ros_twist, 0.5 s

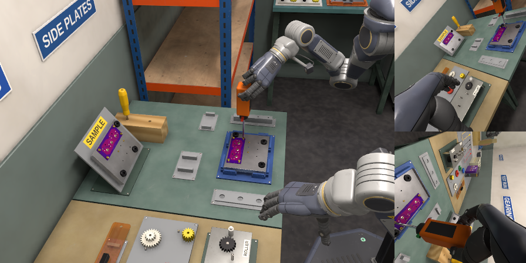R 438 -307 222, 63 -34 -70, 47 88 0, 36, tips 14 21 124, 23 72 125, 6 73 125, -11 43 56, -22 42 51. L 480 221 252, 0 0 -100, -62 78 0, 96, tips 15 12 123, 21 -106 124, 4 -106 125, -13 -107 122, -28 -104 102. Base. Camera 722 635 864, -10 -77 -63, -98 17 -6

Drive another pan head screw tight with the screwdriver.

right_twist: {linear: {x: 0.000, y: 0.000, z: 0.000}, angular: {x: 0.00, y: 0.00, z: 0.00}}
right_gripper: {position: 0.021}
right_thumb: {thumb_x: 0.001, thumb_y: 0.001, thumb_z: -0.002}
right_index: {index_x: 0.001, index_y: -0.002, index_z: -0.002}
right_middle: {middle_x: 0.000, middle_y: 0.000, middle_z: 0.000}
right_ring: {ring_x: 0.000, ring_y: 0.000, ring_z: 0.000}
right_little: {little_x: 0.000, little_y: 0.000, little_z: 0.000}
left_twist: {linear: {x: 0.000, y: 0.000, z: 0.000}, angular: {x: 0.00, y: 0.00, z: 0.00}}
left_gripper: {position: 0.096}
left_thumb: {thumb_x: 0.000, thumb_y: 0.000, thumb_z: 0.000}
left_index: {index_x: 0.000, index_y: 0.000, index_z: 0.000}
left_middle: {middle_x: 0.000, middle_y: 0.000, middle_z: 0.000}
left_ring: {ring_x: 0.000, ring_y: 0.000, ring_z: 0.000}
left_little: {little_x: 0.000, little_y: 0.000, little_z: 0.000}
cmd_vel: {linear: {x: 0.000, y: 0.000}, angular: {z: 0.000}}
